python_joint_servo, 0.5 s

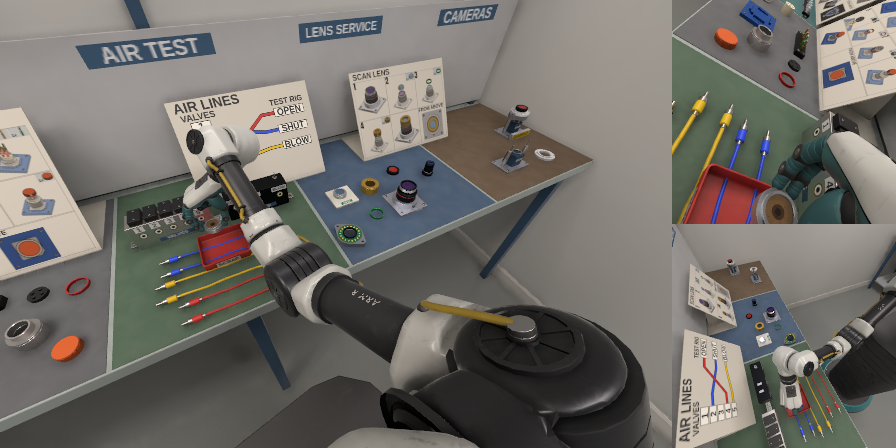R joints 53 -6 67 30 -99 -54, 620 -75 979, 0 2 -100, 37 93 2, 38, tips 15 19 124, 24 72 125, 6 72 125, -10 43 56, -22 42 51. Torso joints 375. Base. Head -36 46. Camera 69 -48 1477, 55 -41 -73, -59 -81 1
arm.servo_j([0.925, -0.106, 1.163, 0.530, -1.725, -0.944])
arm.gripper.move(0.038)
arm.move_thumb(0.015, 0.019, 0.124)
arm.move_index(0.024, 0.072, 0.125)
arm.move_middle(0.006, 0.072, 0.125)
arm.move_ring(-0.010, 0.043, 0.056)
arm.move_little(-0.022, 0.042, 0.051)
torso.move(0.375)
base.move(0.000, 0.000, 0.000)
head.move(-0.627, 0.802)

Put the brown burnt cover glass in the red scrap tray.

arm.servo_j([0.922, -0.106, 1.136, 0.537, -1.703, -0.985])
arm.gripper.move(0.023)
arm.move_thumb(0.016, 0.033, 0.121)
arm.move_index(0.023, 0.065, 0.124)
arm.move_middle(0.006, 0.065, 0.123)
arm.move_little(-0.021, 0.042, 0.051)
base.move(0.000, 0.000, 0.001)
